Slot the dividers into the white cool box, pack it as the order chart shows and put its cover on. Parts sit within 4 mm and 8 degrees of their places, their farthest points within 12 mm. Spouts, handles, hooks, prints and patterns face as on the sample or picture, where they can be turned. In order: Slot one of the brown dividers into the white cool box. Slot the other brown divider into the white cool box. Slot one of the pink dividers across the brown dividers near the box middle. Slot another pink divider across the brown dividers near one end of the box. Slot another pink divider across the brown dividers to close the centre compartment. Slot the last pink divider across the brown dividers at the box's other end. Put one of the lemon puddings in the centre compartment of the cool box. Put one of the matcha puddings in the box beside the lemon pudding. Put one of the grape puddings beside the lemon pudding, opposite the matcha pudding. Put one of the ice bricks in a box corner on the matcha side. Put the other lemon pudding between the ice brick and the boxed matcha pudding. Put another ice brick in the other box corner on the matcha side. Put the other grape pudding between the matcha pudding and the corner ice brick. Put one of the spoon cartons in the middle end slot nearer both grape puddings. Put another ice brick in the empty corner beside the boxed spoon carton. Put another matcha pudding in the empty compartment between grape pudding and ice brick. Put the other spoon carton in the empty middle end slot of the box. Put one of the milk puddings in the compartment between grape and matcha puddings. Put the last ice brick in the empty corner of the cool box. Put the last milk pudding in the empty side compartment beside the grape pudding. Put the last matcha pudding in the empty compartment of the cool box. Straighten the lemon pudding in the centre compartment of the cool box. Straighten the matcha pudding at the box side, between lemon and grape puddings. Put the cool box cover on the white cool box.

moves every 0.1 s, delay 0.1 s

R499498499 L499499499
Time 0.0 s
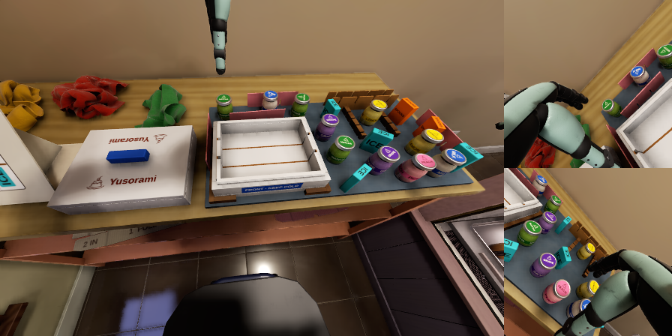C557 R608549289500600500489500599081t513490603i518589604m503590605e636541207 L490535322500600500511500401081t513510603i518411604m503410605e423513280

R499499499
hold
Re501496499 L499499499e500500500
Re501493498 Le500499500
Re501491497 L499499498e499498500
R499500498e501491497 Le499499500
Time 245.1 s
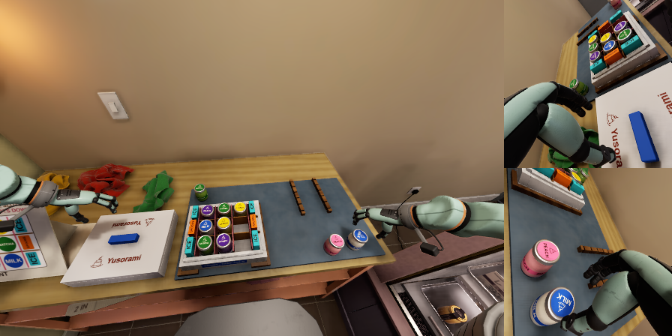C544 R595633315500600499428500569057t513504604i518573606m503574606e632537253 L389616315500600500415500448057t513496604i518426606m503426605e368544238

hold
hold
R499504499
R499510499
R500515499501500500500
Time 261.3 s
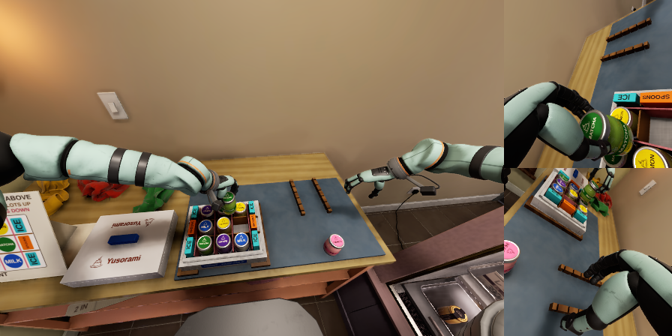C544 R592617337500600500405500532057t513504605i518574605m504574606e628539269 L484618331500600500444500417041t513487604i518434605m503433605e404543293

L523512478
L510514489
L502511495
L499505498
hold
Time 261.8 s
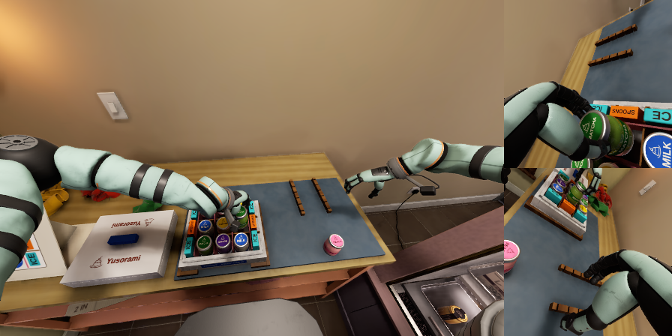C544 R592617337500600500405500532057t513504605i518574605m504574606e628539269 L492625323500600499445499417041t513488604i518434605m503433605e411550297

hold
hold
L499499498501500501500
L499500497
L499502497
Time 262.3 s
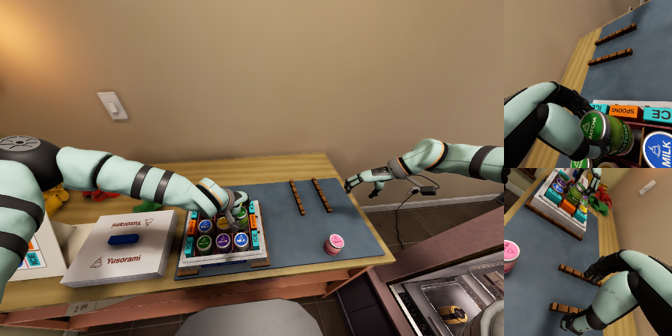C544 R592617337500600500405500532057t513504605i518574605m504574606e628539269 L492626323499600500445500417041t513488604i518434605m503433605e411551297

L498503498500499500500
L498506499
L499509499e502507501
L499512499e502509501
L499515498e503512501
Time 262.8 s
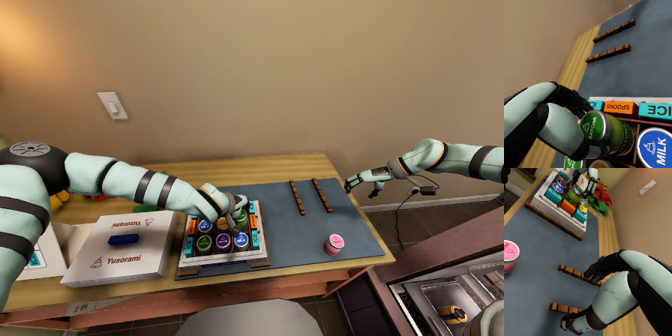C544 R592617338500600500405500532057t513504605i518574605m504574606e628539269 L492630323499600500445499416041t513488604i518434605m503433605e412554298

L499516498
L499515499
L499512499
L499510498
L500507499
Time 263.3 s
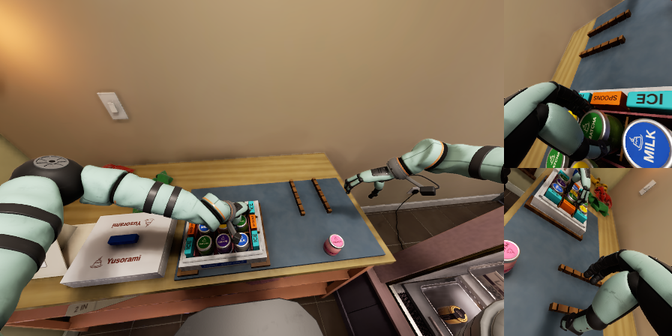C544 R592617337500600500405500532057t513504605i518574605m504574606e628539269 L492640323499600500445499416041t513488604i518434605m503433605e413562298

L500504499
L499501499t500478495m501509498
hold
L499499499
hold
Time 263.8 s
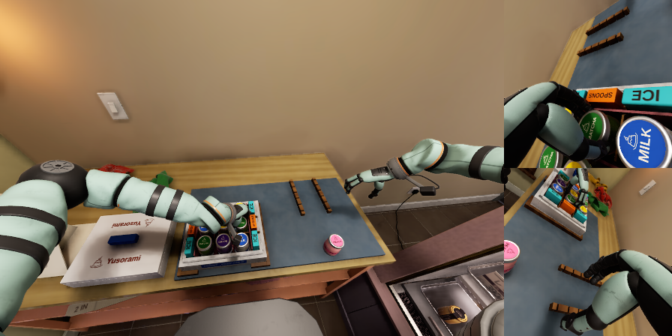C544 R592617338500600500405500532057t513504605i518574605m504574606e628539270 L492641323499600500445499416041t512488604i518434605m503433605e413564298

hold
Lt500488498i500507499m500504499
Lt501500500i500500501m500501500
Lt500501500i500499500m500499500
Lt500501500i500498500m500498500
L499498499t500501500i500498500m500498500
L499496499t500502500i500497500m500497500
L498489499t500505500i500496500m500496500
L495484498t500503500m500498500
L480485496500496499500
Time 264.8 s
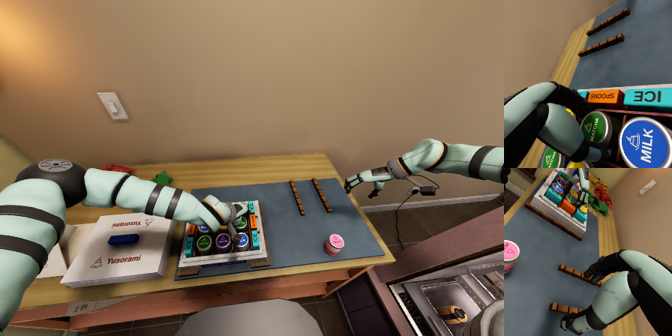C544 R592617338500600500405500532057t513504605i518574605m504574606e628539269 L492640323499600500445500416050t512492604i518430606m503429605e413562298

L464489495500493499500e470490486
L454495494500491500500e466491482
L450498493500490500500e464495477
L449499493500490500500e465494474
L450499493500490500500t500499500
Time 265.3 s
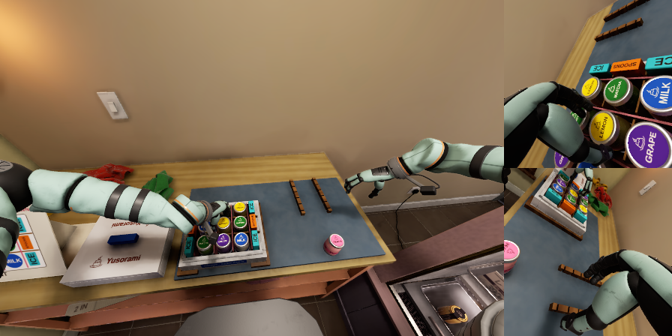C544 R592616337500600500405500532057t513504605i518574605m504574606e628539269 L473635320500600500457500410053t512494604i518428605m503428605e397557289

L450499493500490501500
L449499494500490501500
L449499493500490500500
L449499493500491500500e477489465
L450499494500491500500e481486467
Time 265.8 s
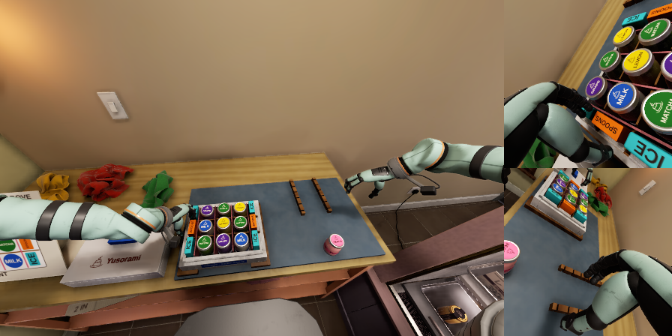C544 R592616338500600500405500532057t513504605i518574605m504574606e628539269 L445635317500600501475501403052t512493604i518428605m503428605e379553270

L450499494500490500500
L450499493500490500500
L449499493500490501500
L450499494500490501500
L451499494500490500500
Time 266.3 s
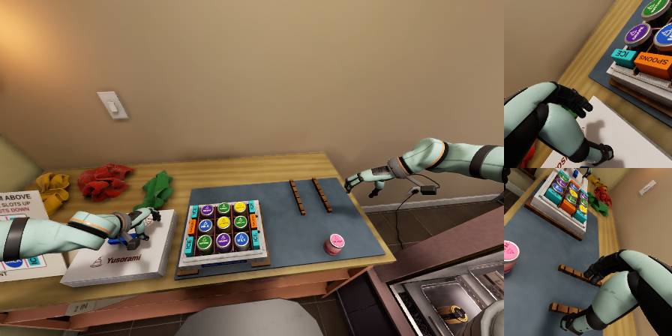C544 R592616338500600500405500532057t513504605i518574605m504574606e628539269 L418635314500600501493501400052t512493604i518428605m503428605e371547251

L454499494500491500500
L459499495500492500500
L470498496500494500500
L481499497500496501500
L491499498
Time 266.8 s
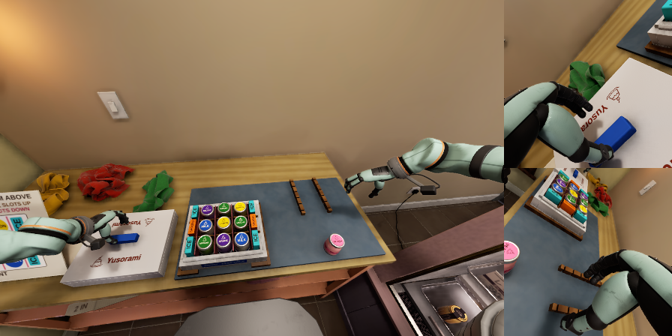C544 R592616338500600500405500532057t513504605i518574605m504574606e628539270 L395635311501600501509500400052t512493604i518428605m503428605e369543238

L497499499500499500500
hold
hold
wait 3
L501499500
hold
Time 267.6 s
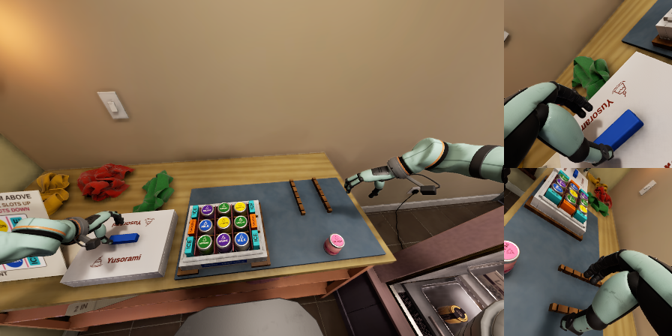C544 R592616338500600500405500532057t513504605i518574605m504574606e628539270 L392635311500600500511500401052t512493604i518428605m503428605e369543238

hold
hold
L500504499t500496500i500504500m500504500
L500510499t501494500i500503500m500502500e501503510
L500516500t500498500i500501500e501507513
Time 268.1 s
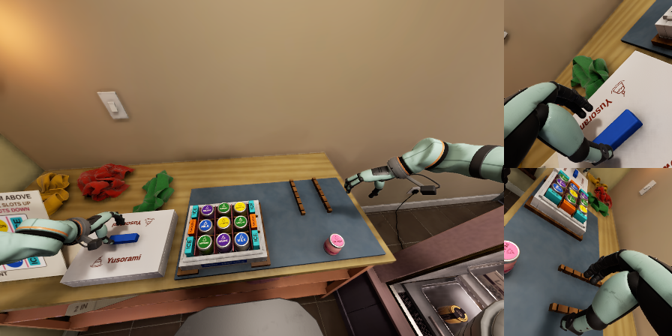C544 R592616338500600500405500532057t513504605i518574605m504574606e628539270 L392637311500600500511500401049t512491604i518430605m503430605e368544238

L499520501500500501500t500497500i500502500m500501500e500514511
L500519500t501489499i500508499m501504500e500515509
L500514499t500498500i500502500m500501500e501510509
L500510498t500502500m500501500e501507507
L500507499e500507504
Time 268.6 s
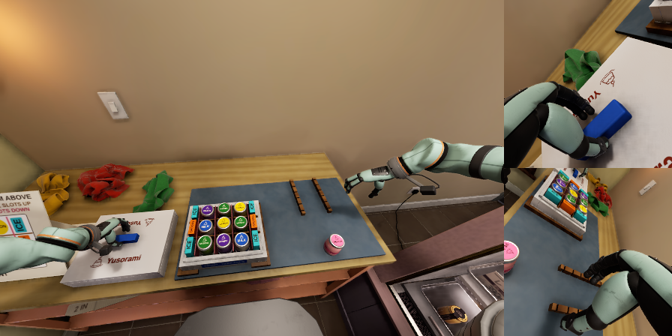C544 R592616338500600500405500532057t513504605i518574605m504574606e628539270 L392647312500600500511500401038t513484604i518435605m503432605e369549244

L500503499
L500500499
hold
hold
hold
Re498496502
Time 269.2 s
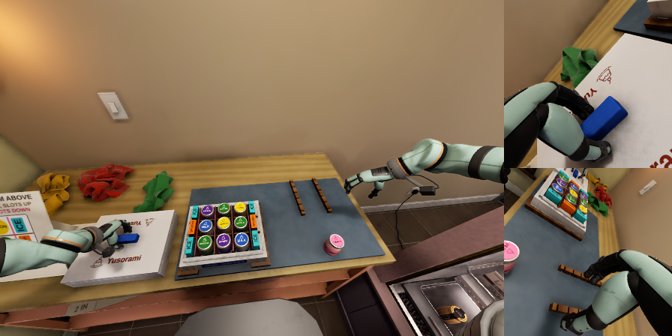C544 R592617338500600500405500532057t513504605i518574605m504574606e628539270 L392649312500600500511500401043t513488604i518433605m503432605e369551245

Re496493505
Re496492504
Re495490505
R498498499
R491494498500501500500
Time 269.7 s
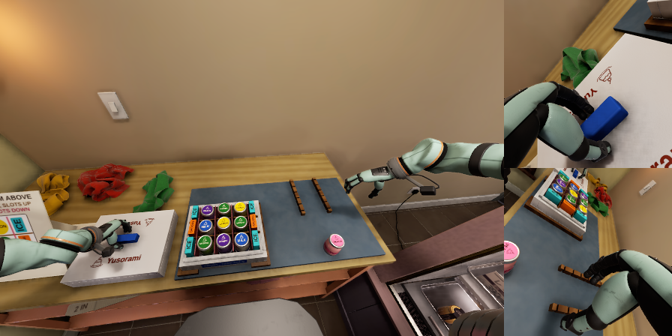C544 R592616338500600500405500532057t513504605i518574605m504574606e626535272 L392649312499600500511500401043t513488604i518433605m503432605e369551245

R482492496
R469494494500502500500
R457497493500503500500
R450498493500504500500
R447497493500504500500
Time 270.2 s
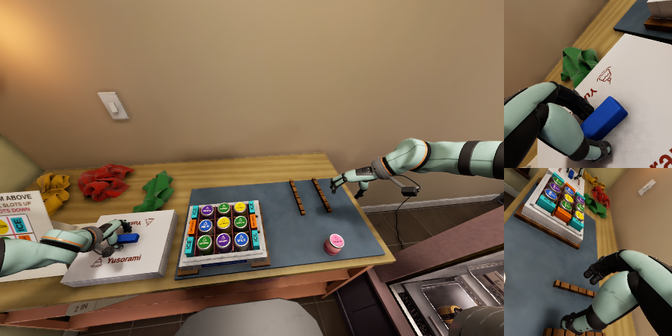C544 R576615336500600500407500536057t513504605i518574605m504574606e625533273 L392649312499600500511500401043t513488604i518433605m503432605e369551245

R446498492500504501500
R446498492500504501500e481491525
R446498492500504501500e471484531
R448498492500503501500e455470535
R459498493500503501500
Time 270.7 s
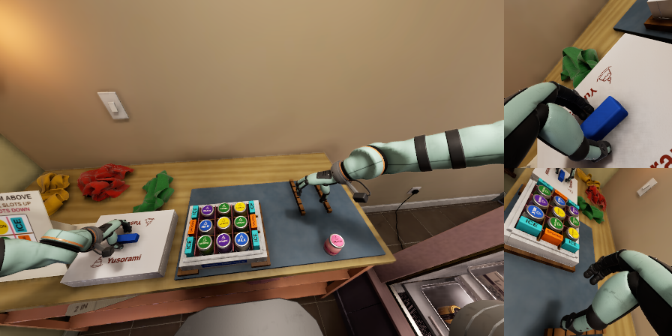C544 R546614332500600500409500542057t513504605i518574605m504574606e614526286 L392649312499600500511500401043t513488604i518433605m503432605e369551245

R471498495
R477497496500502501500
R479499495500502500500e468487513
R474499495500502500500
R460499494500503500500
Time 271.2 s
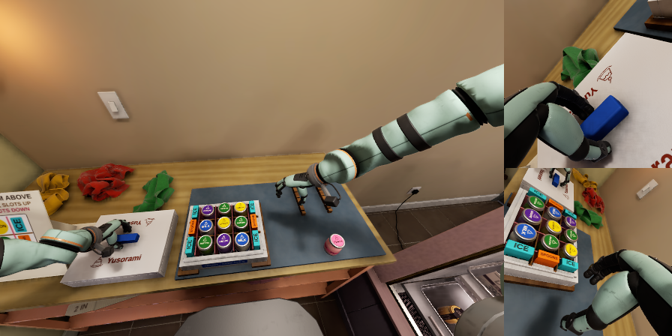C544 R530614329500600500411500546057t513504605i518574605m504574606e592512297 L392649311500600500511500401043t513488604i518433605m503432605e369551244

R450499493500504500500e444491514
R446498492500504500500e445496511
R446498492500504501500e448498507
R448498492500504501500e449500503
R449501492500504501500e449503500
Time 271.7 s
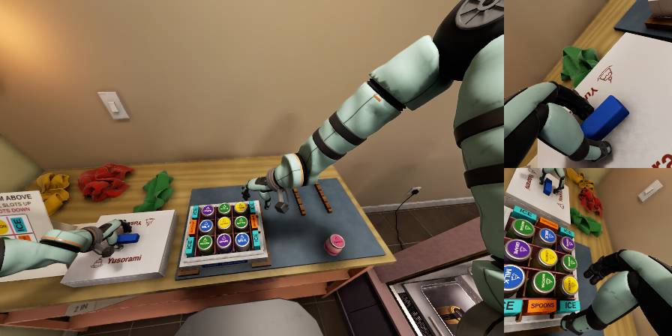C544 R502614326500600500414500552057t513504605i518574605m504574606e563508302 L392649311500600500511500401043t513488604i518433605m503432605e370551244

R450506492500504501500e450509499
R456515493501504501500
R465525495
R478528497500502501500e480531512
R490524498
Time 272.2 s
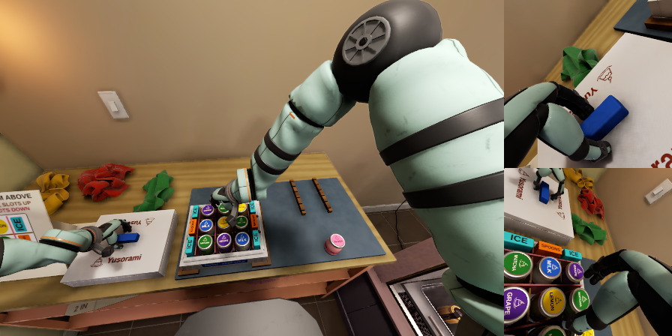C544 R479623322500600500418500557057t513504605i518574605m504574606e537514303 L393649312500600500511500401043t513488604i518433605m503432605e370551245

R499515499
R502506499
hold
hold
hold
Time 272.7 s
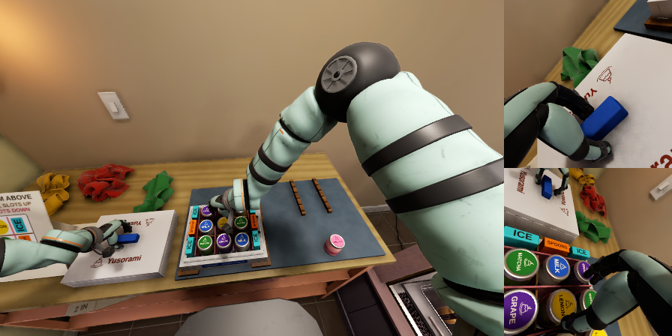C544 R477629322500600500418500558057t513504605i518574605m504574606e534522306 L393649311500600500511500401043t513488604i518433605m503432605e369551244

hold
hold
R503499500
hold
hold
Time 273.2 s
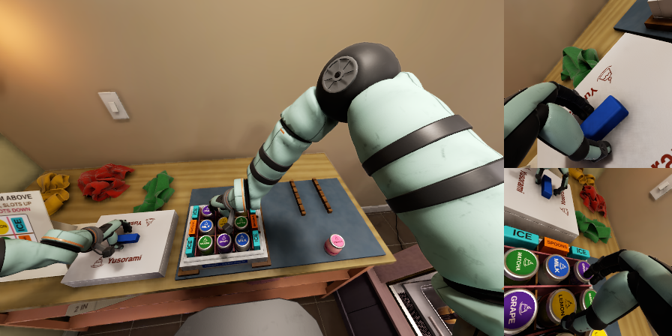C544 R477629322500600500418500558057t513504605i518574605m504574606e535523306 L393649312500600500511500401043t513488604i518433605m503432605e369551245

R502498499
hold
hold
R501502499
R501507499
R501513500
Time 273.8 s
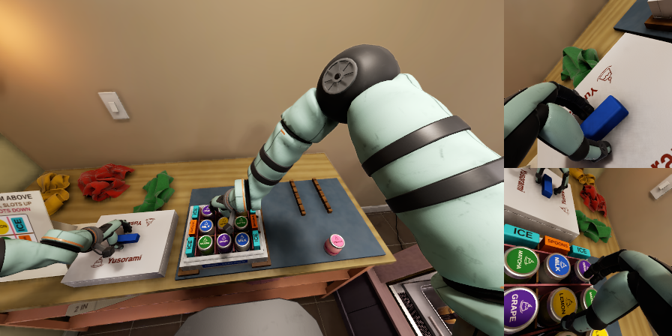C544 R477630323500600500418500558057t513504605i518574605m504574606e535523307 L393649312500600500511500401043t513488604i518433605m503432605e369551245

R502518500500499500500
R502517499
R501514499
R501510499
R501508499
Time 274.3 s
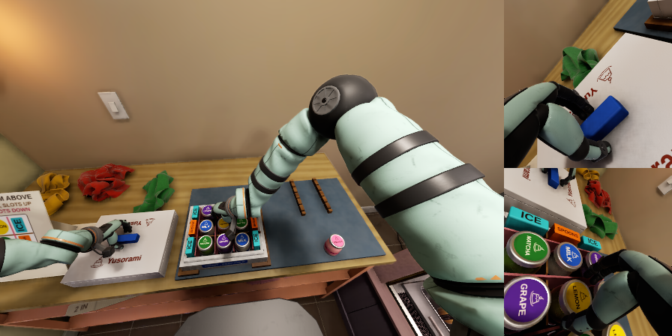C544 R478639323500600500418500557057t513504605i518574605m504574606e535532310 L393649311500600500511500401043t513488604i518433605m503432605e369551244

R501504499
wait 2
Ri500499500
Rt500504500i500495500m500495500
hold
Rt500504500i500495500m500495500
Rt500504500i500495500m500495500
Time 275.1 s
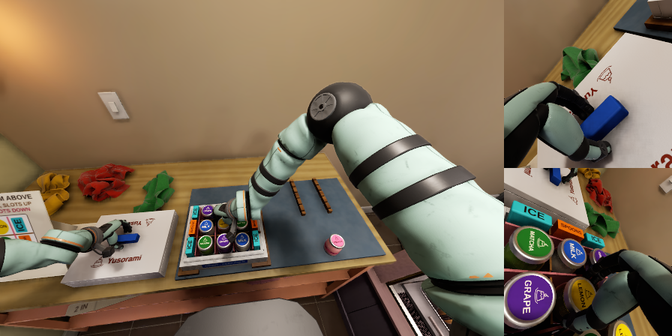C544 R478641323500600500418500557051t513507605i518570605m504571606e536534311 L393649312500600500511500401043t513488604i518433605m503432605e369551245

Rt500504500i500495500m500494500
Rt500504500i500495500m500494500
Ri500497500m500499499
Rt500513498i499493499m500497498
Rt501522496i499488498m500494498
Rt501523496i499487498
R501498499t501523495i500485497m500491498
R501496499t501522496i500484497m500490498
R500495499500502500500
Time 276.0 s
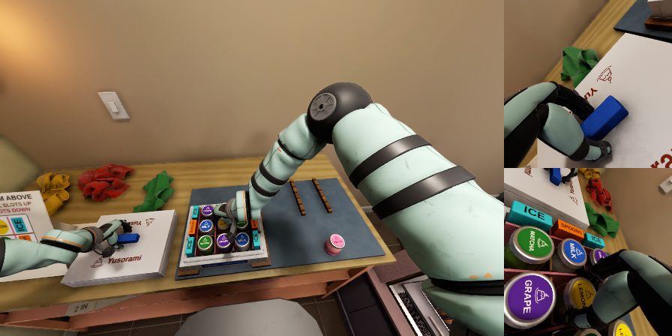C544 R478641323500600500418500557042t513511604i518566605m503566605e535534311 L393649312500600500511500401043t513488604i518433605m503432605e369551245

R500496497500504500500
R500498496501504500500
R500499497501504500500
R500500498500503500500e500504501
R501501499
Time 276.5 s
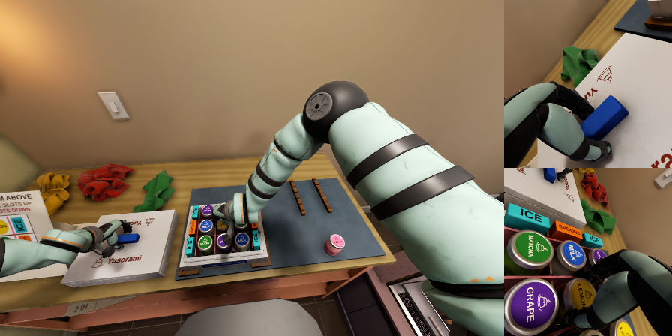C544 R477641322500600500422500562042t513511605i518565605m503565605e534534310 L393649311500600500511500401043t513488604i518433605m503432605e370551244

hold
R502500499
R501500499
hold
Ri499486497m500492498
Rt501511499i499493499m500496499
R501499499t500499500i500501500m500500501
Rm500501500
Rt500499500i500502500m500502500
R502498499t500499500i500502500m500502500
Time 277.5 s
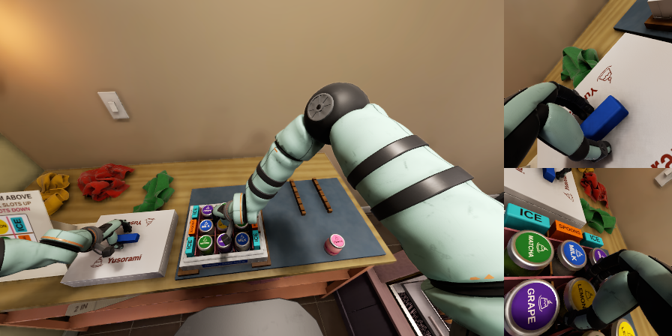C544 R477641322500600500422500562045t513509605i518567605m503567606e534535310 L393649311500600500511500401043t513488604i518433605m503432605e369551244

R502497499t500497500i500503500m500503500
R501493499t500494500i500507500m500506500
R501486499t500496500
R500477502t500498500
R500467508
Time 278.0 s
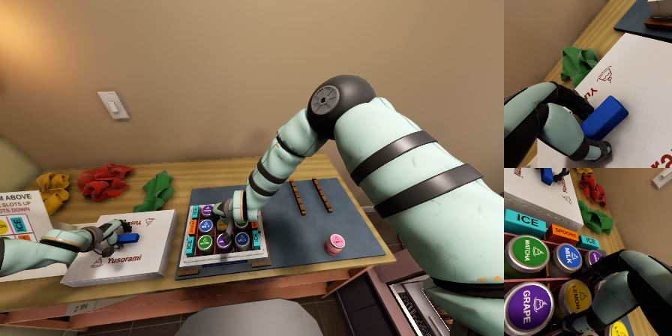C544 R477635322500600500422500562057t513504605i518574605m503573606e535529309 L393649311500600500511500401043t513488604i518433605m503432605e369551244

R500472520i499500500
R499486534t500501500e497493496
R499505534500501500500
R499522522
R500526511
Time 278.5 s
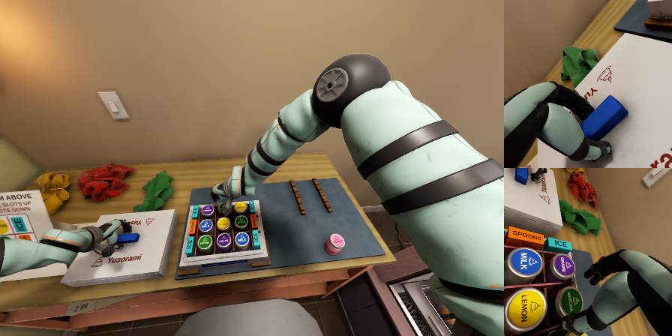C544 R476633336500600500422500563057t513505605i517574605m503573606e534529309 L393649312500600500511500401043t513488604i518433605m503432605e369551244

R501520503
R501513499
R501509498
R501506498
hold
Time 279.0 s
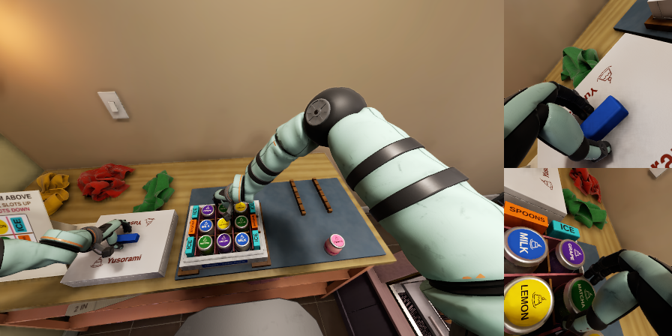C544 R476641337500600500422500563056t513505605i517574605m503573606e535536311 L393648311500600500511500401043t513488604i518433605m503432605e369551244

hold
Rm500499500
Rt500504500i500495500m500495500
hold
Rt500504500i500495500m500495500
Rt500504500i500495500m500495500
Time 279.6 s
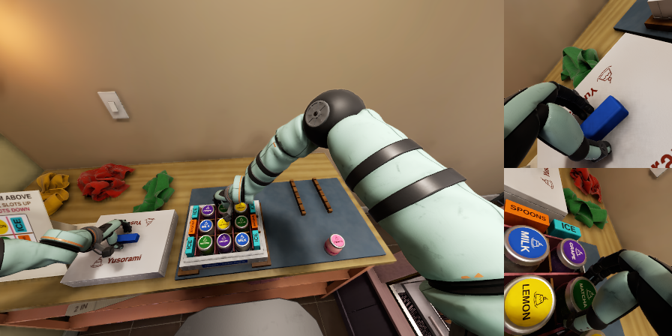C544 R476641337500600500422500563049t513508605i517570605m503569606e535537311 L393649311500600500511500401043t513488604i518433605m503432605e369551244

Rt500504500i500495500m500495500
Rt500504500i500495500m500499500
Ri500498500m500498500
Rt501513499i500493499m500496499
Rt501521497i500488498m500493498
Rt501522496i500487498m500492498
R501497499t501523495i500485497m501490497
R501496499m501490498
R501496499500499500500
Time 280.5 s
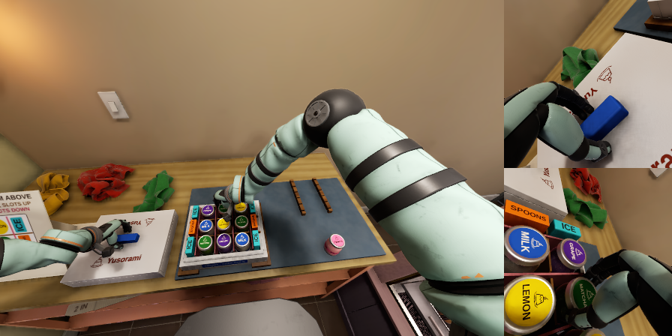C544 R476641337500600500422500563042t513511605i518565605m504566605e535537311 L393649311500600500511500401043t513488604i518433605m503432605e369551244

R501496498500498500500
R501497498500498500500
R500499498t501519497i499488498m500491498
R500500498500499500500t501522496i499486498
R501501499t502523495i499485497m500490497
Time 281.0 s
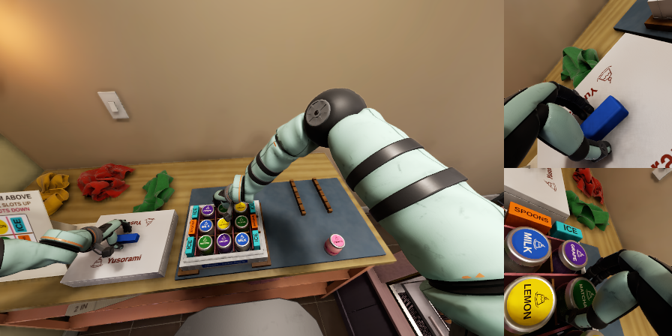C544 R475641337500600500421500561042t513511605i518565605m504566606e535537311 L393649311500600500511500401043t513488604i518433605m503432605e369551244

hold
Rt501520496i499488498m500492498
Rt501518497i499489498
Rt501517498i499490499m500493499
Rt501516498i499491499
Rt500508499i500495499m500497499
Rt500500499i501500500m500500499
Rt500499500i500501500m500501500
R501498499t500499500i500502500m500502500
Rt500498500i500502500m500502500
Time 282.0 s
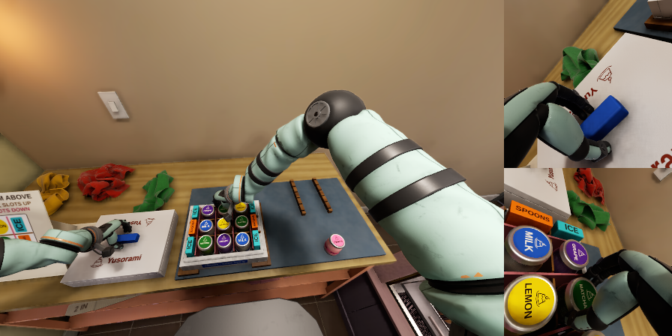C544 R475641337500600500420500561046t513508604i518567605m503567605e535537311 L393649311500600500511500401043t513488604i518433605m503432605e369551244

R501497499t500497500i500503500m500503500
R501492499t500495500i500506500m500506500
R502484499t500497500
R505473499i500504500
R509461499
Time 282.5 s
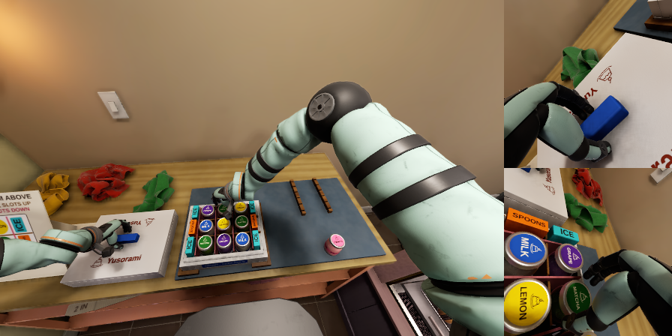C544 R476637337500600500420500561056t513504604i518573605m503573605e535534310 L393649311500600500511500401043t513488604i518433605m503432605e369551244

R519458498
R532461498
R542469499e538473495
R549479500e543481496
R553488500e546489497
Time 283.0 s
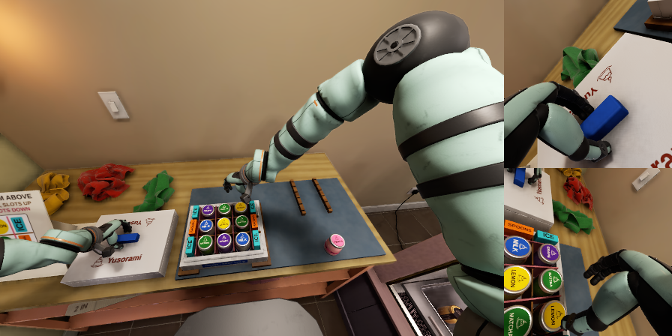C544 R491618337500600500420500561057t513504604i518574605m503574605e549516307 L393649311500600500511500401043t513488604i518433605m503432605e370551245

R554495499e548496497
R554498499e548499495
R554499499500500500500e547502492
R554499499e546502488
R553500499
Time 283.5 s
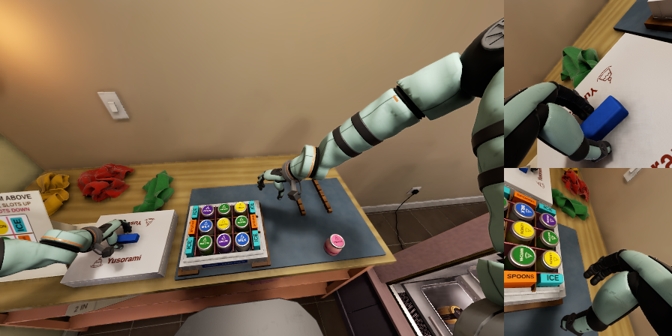C544 R520616337499600501420499561057t513504604i518574605m503574605e576513304 L392649311500600500511500401043t513488604i518433605m503432605e369551244

R545500499
R532499499
R524499499
R522499500
R522499500
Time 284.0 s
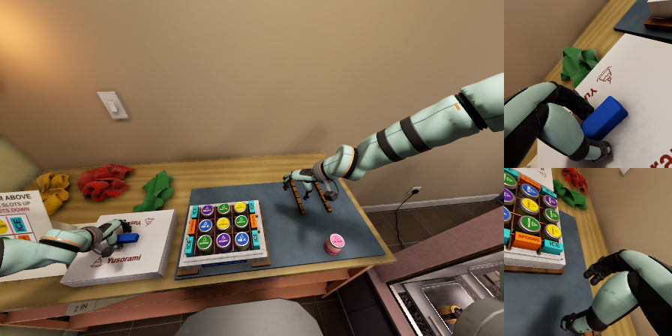C544 R539616337500600500420499560057t513504604i518574605m503574605e594515297 L392648311500600500511500401043t513488604i518433605m503432605e369551244

R521499499e520508490
R518499499e521510489
R519498499e524512486
R520496498e528514483
R521498497e530519482
